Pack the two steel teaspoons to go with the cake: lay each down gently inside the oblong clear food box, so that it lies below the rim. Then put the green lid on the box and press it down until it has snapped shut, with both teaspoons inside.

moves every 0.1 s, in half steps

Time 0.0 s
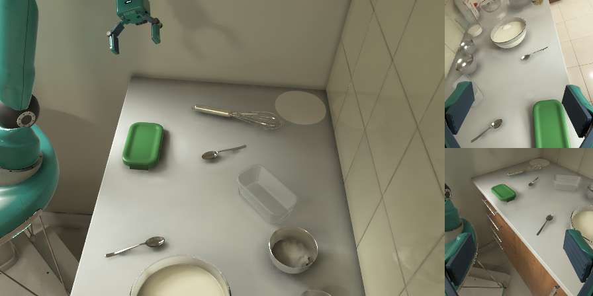C545 R405660354554531578582500443096e324633360 L463659488513542410407537504096e404620492

R500498500 L500498500500500500488
L499506488501500498500
L501520467504500497475
L502540438516504490500
L501558413531506480468
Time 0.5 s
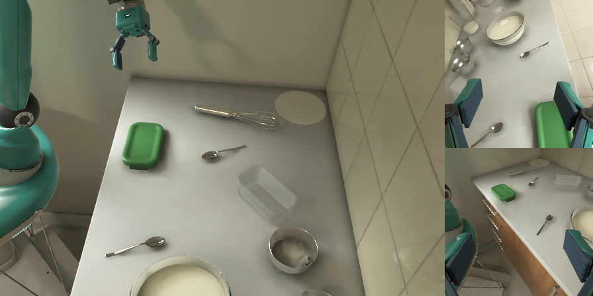C545 R406660354554531578582500443096e324633360 L464666478513548413409541509074e400619489

L501566404540510473500
L500564408546512472500
L501562413548514473487
L501560418548514473500
R499498502 L503558419545516473480
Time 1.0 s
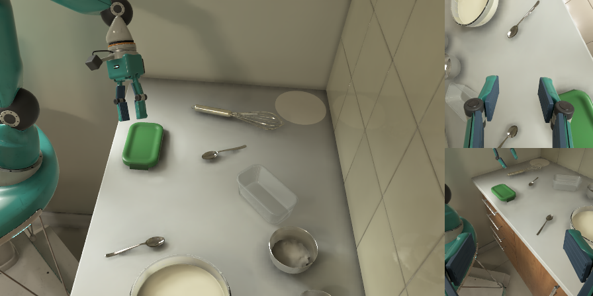C545 R405660354554531578582500443096e324633360 L464684453519576438424551541045e384619495

L504554421543516477500
L506552422541516481481
L505548424540518482500
L502550420540520482500
L504556412545522482500
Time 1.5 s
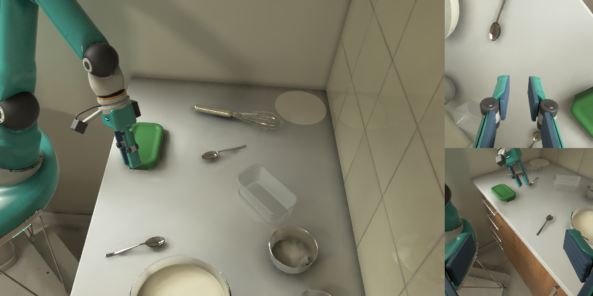C545 R405660355554531578582500443096e324633360 L465699431525592469443540572022e401622501

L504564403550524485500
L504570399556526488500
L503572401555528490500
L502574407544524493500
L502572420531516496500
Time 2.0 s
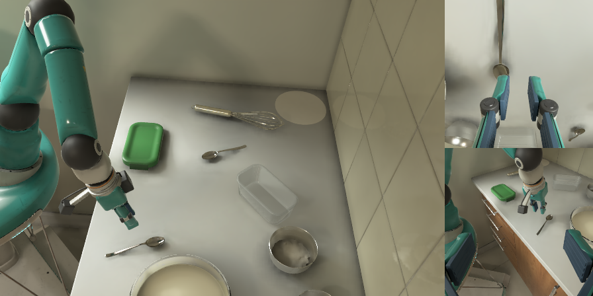C545 R405660354554531578582500443096e324632360 L466719405531595507465505594022e426627464

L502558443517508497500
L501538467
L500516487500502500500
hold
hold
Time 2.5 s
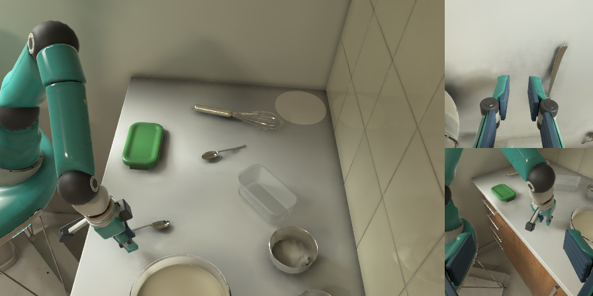C545 R405660354554531578582500443096e324633360 L467727398532594511468500595022e430633450

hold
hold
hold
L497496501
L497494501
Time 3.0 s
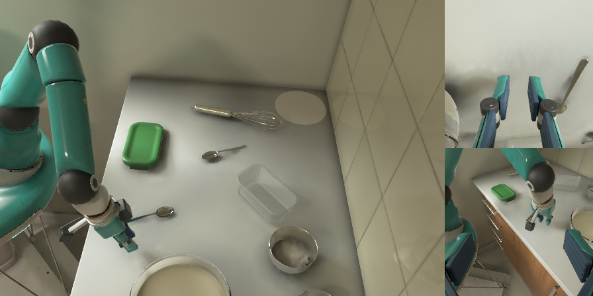C545 R405660354554531578582500443096e324633360 L466727398532594511468500595022e430633450

hold
hold
L503494524
L507492548500502500500
L510492577499506502500
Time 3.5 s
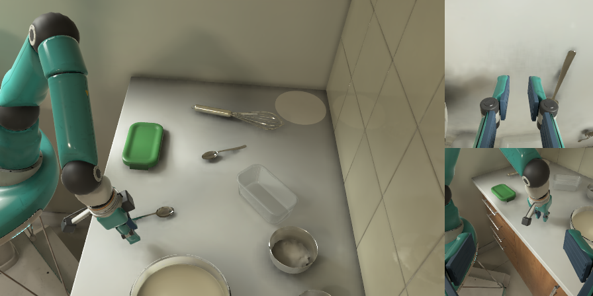C545 R405660354554531578582500443096e324633360 L468726405532594510469500595022e429632455

L514494592499510502500
L512502578
L507508553500502500500
L503506526
L501500507500500500500
